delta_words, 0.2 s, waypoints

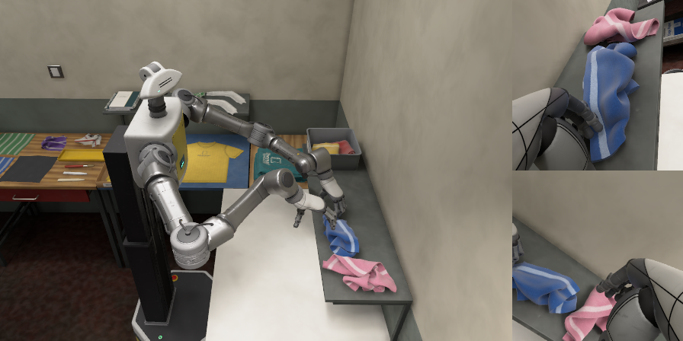R 202 972 980, 9 100 0, 100 -9 -3, 104, tips 9 -10 133, 24 111 135, 6 113 135, -12 114 132. L 306 1139 1224, -6 100 6, -66 -9 75, 61, tips 12 -13 134, 25 -90 135, 6 -90 136, -11 -90 132. Base. Camera 1485, 0 61 80, 100 0 0

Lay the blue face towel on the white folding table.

R right 0t500500500i500502499m500501500r500500500 L down 7 open 1t499500500m501500500r500500500
